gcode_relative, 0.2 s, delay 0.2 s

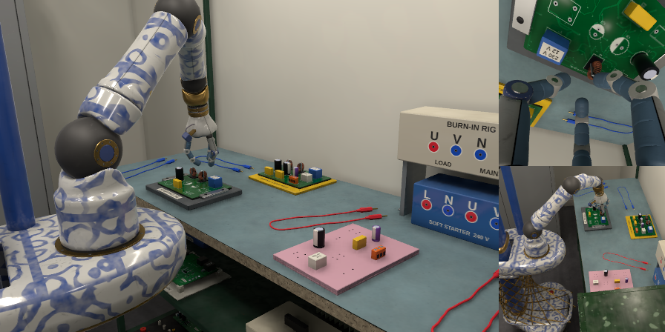R 469 385 99, 16 13 -98, -15 98 11, 31, tips 0 -24 146, 20 12 146, -20 12 146. Base. Camera -96 -794 444, 50 82 -27, 85 -53 -3

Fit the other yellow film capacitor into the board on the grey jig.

G91 G1 X7.2 Y-57.0 Z-0.4 A-0.6 B-1.6 C-0.7 S31.7
